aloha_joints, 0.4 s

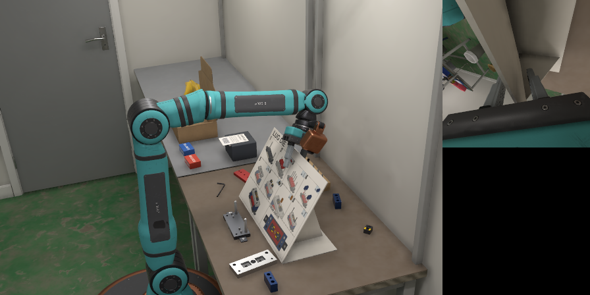R joints -16 -4 102 -22 110 81, 518 52 222, -35 -47 -81, 82 26 -50, 39. Base. Camera 360 -1512 1108, -4 89 -46, 100 1 -6
[-0.284, -0.067, 1.776, -0.385, 1.924, 1.409, 0.36, 0.000, 0.000, 0.000]

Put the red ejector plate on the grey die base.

[-0.285, -0.063, 1.767, -0.386, 1.930, 1.407, 0.57, 0.000, 0.000, 0.000]
